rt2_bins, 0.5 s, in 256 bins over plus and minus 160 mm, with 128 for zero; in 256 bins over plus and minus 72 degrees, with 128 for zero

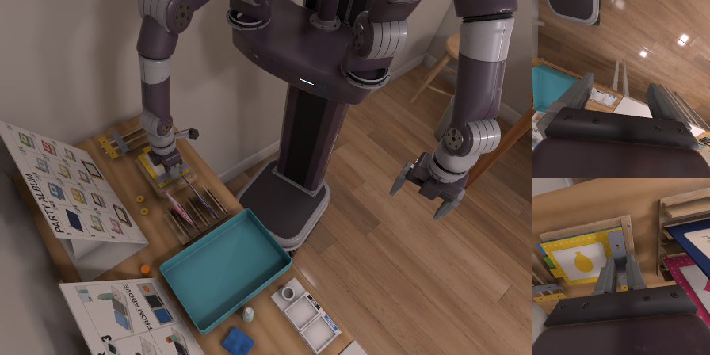R 470 -176 875, 0 0 -100, 30 95 0, 21. L 302 453 1110, 0 0 -100, 0 100 0, 94. Base. Camera 828 361 1765, -48 -27 -83, -56 82 6

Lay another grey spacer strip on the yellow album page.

0 129 127 121 128 128 128 255 128 128 128 128 128 128 0 128 128 128
